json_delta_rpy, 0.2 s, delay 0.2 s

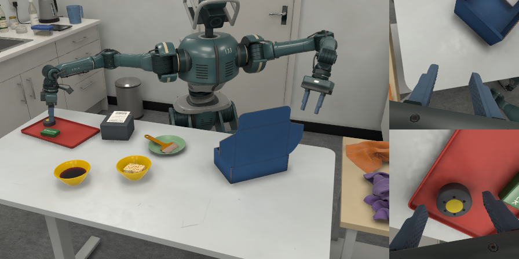R -35 -753 48, 1 -18 -98, 100 10 0, 77. L 513 261 183, 26 -37 -89, -82 -58 1, 45. Base. Camera 1720 -515 811, -86 22 -46, 26 97 -2

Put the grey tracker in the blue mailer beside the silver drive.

{"right": {"position": {"x": -0.3, "y": -0.4, "z": -2.2}}}
